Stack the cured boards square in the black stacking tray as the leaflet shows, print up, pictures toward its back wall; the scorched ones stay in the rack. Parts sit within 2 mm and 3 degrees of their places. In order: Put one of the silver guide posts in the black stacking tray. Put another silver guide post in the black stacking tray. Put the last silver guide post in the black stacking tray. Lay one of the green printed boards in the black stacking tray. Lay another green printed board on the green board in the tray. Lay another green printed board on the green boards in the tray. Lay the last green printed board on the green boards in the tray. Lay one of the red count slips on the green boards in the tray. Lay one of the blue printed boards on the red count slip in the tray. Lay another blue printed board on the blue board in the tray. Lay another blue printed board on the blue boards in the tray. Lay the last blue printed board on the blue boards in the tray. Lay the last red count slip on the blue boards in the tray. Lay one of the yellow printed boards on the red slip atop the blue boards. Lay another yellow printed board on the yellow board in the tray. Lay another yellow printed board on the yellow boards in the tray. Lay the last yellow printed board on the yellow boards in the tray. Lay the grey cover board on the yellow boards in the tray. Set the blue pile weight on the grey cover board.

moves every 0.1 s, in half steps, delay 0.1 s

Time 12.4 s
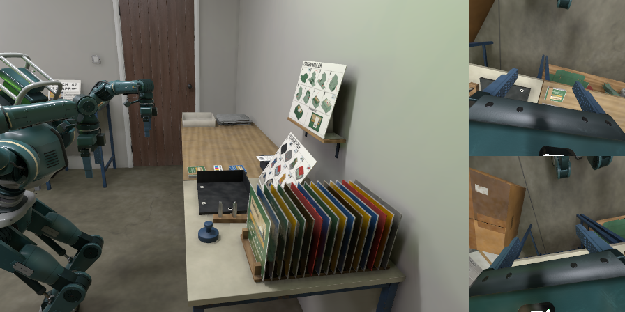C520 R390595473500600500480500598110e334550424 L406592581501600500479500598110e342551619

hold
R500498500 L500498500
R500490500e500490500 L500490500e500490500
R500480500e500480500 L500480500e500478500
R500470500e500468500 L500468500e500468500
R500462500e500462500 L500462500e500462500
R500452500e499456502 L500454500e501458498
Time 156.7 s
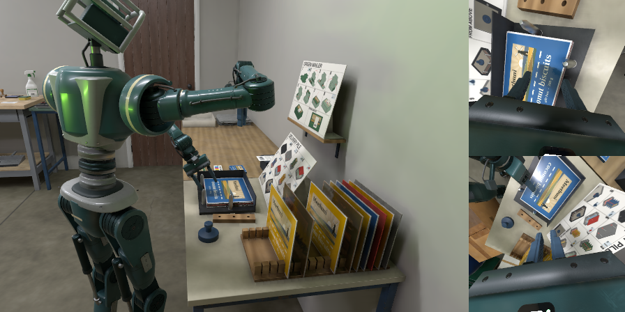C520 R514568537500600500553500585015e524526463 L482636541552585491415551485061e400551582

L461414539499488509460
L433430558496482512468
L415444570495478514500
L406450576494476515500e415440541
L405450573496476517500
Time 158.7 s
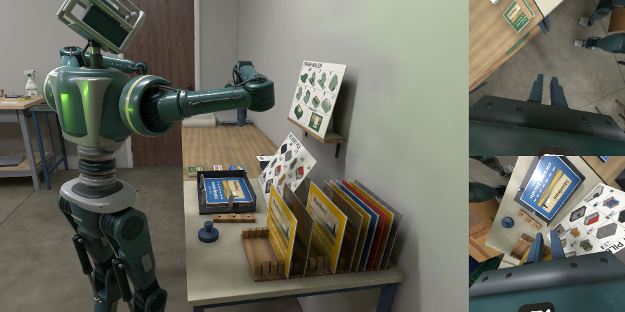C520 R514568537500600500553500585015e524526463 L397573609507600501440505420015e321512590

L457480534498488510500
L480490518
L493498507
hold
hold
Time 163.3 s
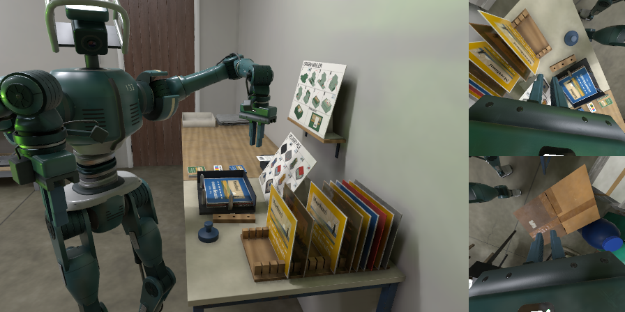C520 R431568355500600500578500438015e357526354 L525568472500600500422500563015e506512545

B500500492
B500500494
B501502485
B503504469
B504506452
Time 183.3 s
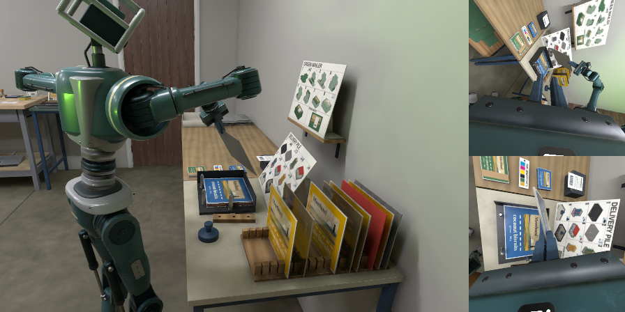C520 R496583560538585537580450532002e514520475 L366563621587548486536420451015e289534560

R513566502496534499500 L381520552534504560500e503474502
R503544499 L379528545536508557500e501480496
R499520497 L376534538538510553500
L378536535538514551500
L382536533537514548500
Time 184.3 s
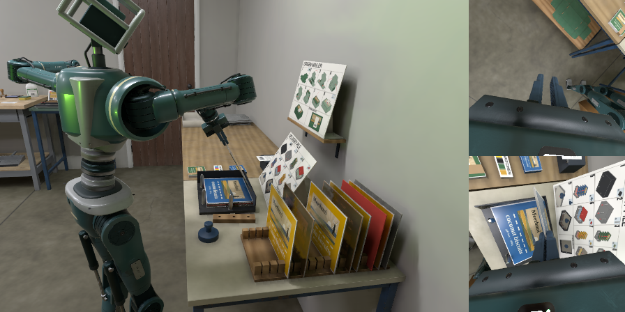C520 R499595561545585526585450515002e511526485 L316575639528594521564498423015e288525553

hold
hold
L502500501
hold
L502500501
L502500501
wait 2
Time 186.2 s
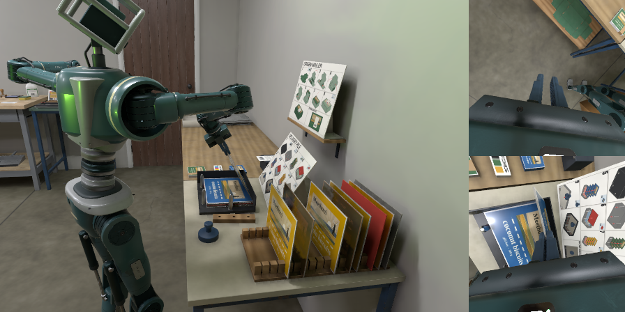C520 R501609565546585525585450513004e510535490 L316575639527594521564498423015e288525553

hold
hold
hold
R498502499500500500513
R481516496
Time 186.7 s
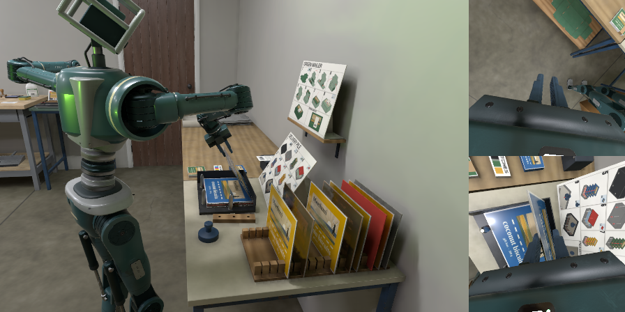C520 R501609566546585525585450513024e510535490 L316575639527594521564498423015e288525553

R464534492500498500520
R455544491
R458548490500500500515
R462550491
R469550493500500500505
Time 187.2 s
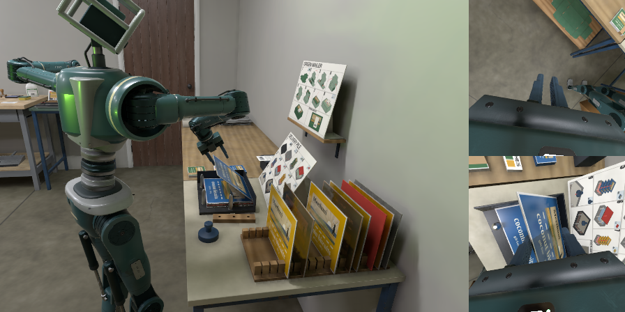C520 R492619564546585525585450514061e507540494 L316575639527594521564498423015e288525553

R473552493
R473556493e483530517
R476554496 Le499508502
R481552496
R485548497
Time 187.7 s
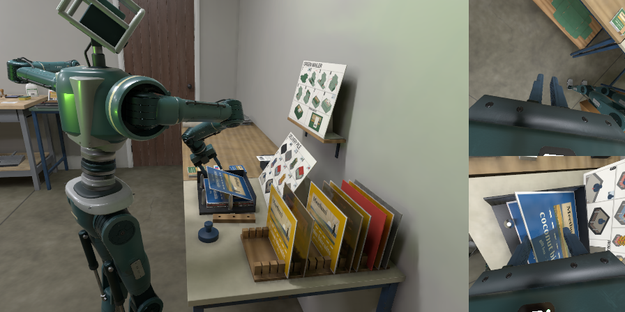C520 R485633562546585525585450514062e503549498 L316575639528594521564498423015e288525553

R488544496
R492536497
R494526498
R490514498
R485506497
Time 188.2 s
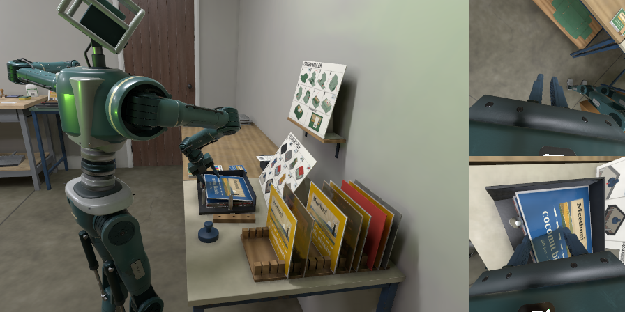C520 R483642562546585525585450514062e500556500 L316575639527594521564498423015e288526553

R482500497
R480500498
hold
R496500499
hold
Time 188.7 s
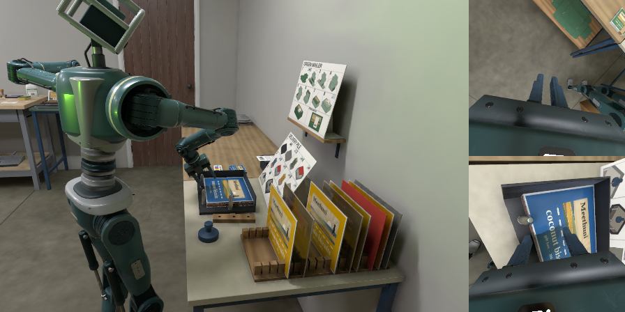C520 R479642561546585526585450514062e499557501 L316575639527594521564498423015e288526553

hold
R503482499
R504462501
R510428502
R513402502500496500471e527428485
R511382498503480502500
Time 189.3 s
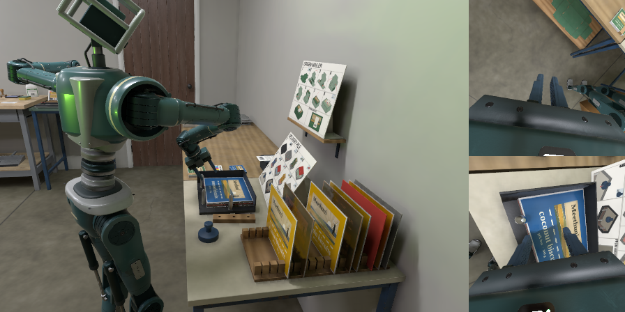C520 R480632561546585526585450514062e501552500 L316575639527594521564498423015e288526553

R502376490504458505500 L500500500
R496376481505438506500
R491376474510424507500
R488376472514418505500e544420370
R487372474522414500500e532430359
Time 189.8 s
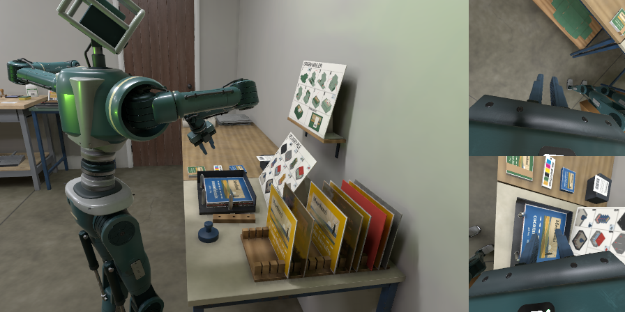C520 R480600557524584548572451550033e513530482 L316575639527594521564498423015e288526553

R484372474529414496500e519448353
R485374473536418493500e505458355
R488390475537430492500e494472379
R491406482536442491500e491486404
R491418484533450491500
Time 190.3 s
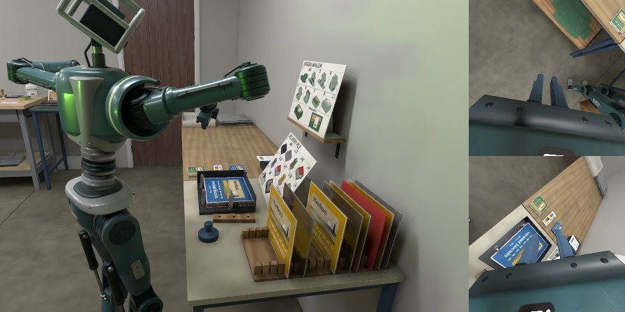C520 R476569550486567573525431569033e517516447 L316575638527594521564498423015e288525553

R493414483535452488500e496532432
R493408478540450481500e502564438
R494402474545448478500e501574450
R493396471549448475500e498564460
R491394472551448475500e498546474
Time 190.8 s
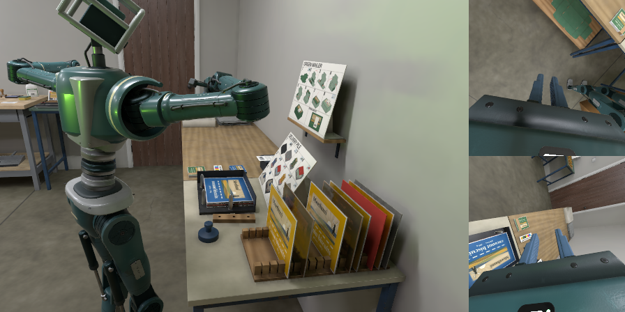C520 R474545544459545579486411543033e516526429 L316575639527594521564498423015e288526553

R490412476544456479500e500526490
R494440484530470484500
R497472493516484491500
R497490498
hold
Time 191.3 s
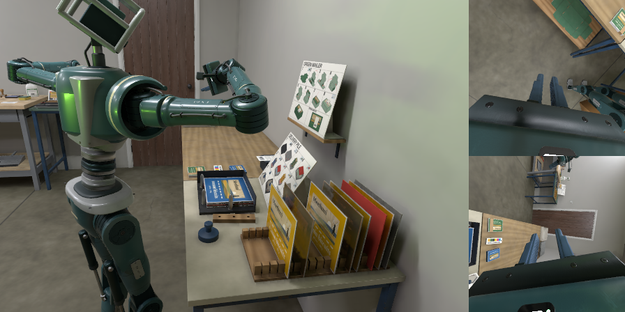C520 R472529539442530576465407510033e516533426 L316575639527594521564498423015e288525553

R500500500
hold
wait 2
B500500499
B500500495
B500500488
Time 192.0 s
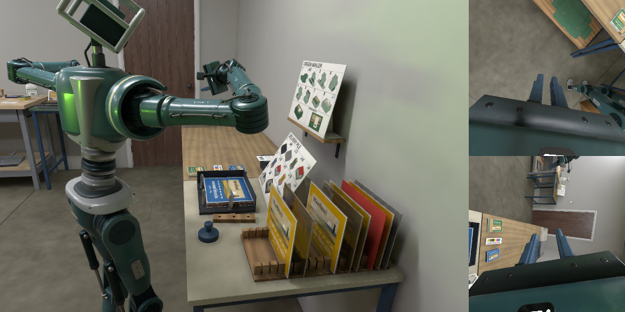C520 R472529539442530576465407510033e516533426 L316575639527594521564498423015e288525553

B500500481
B500500475
B500500469
B500500462
B500500456
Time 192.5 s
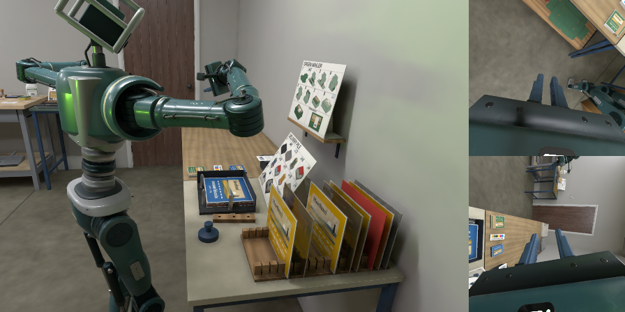C520 R476529533448530580466407513033e512533417 L328575644529594519558498419015e294525561

B499500450
B499500444
B500500439
B500500434
B500500431
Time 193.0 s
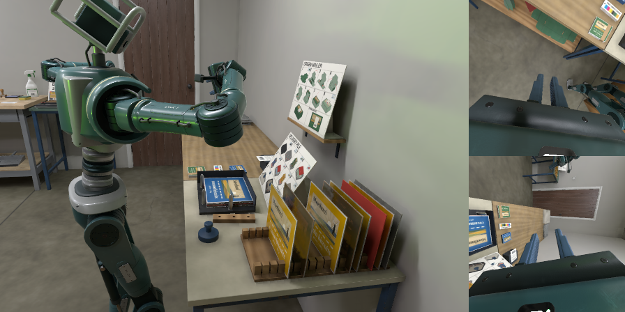C520 R484529517464530588469407519033e497533396 L359575653532594513542498409015e310525578

B500500427
B500500423
B499500419
B499499418
B500499414
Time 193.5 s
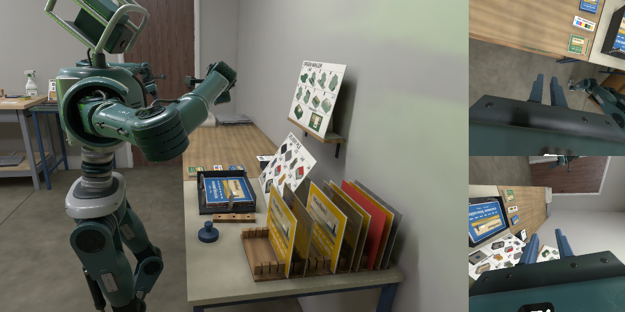C520 R490529491489530595476407526033e470533371 L406575656534594504516498401015e339525597

B500500413
B499500412
R499500502 B499500412
B500500411
B500500412
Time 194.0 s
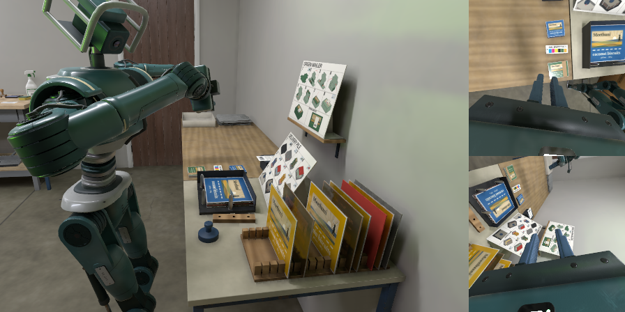C520 R488529460519530594485407533033e432533352 L459575643534594493484498401015e377525608

B500500412
B499500414
B499500416
B499500418
B500500422
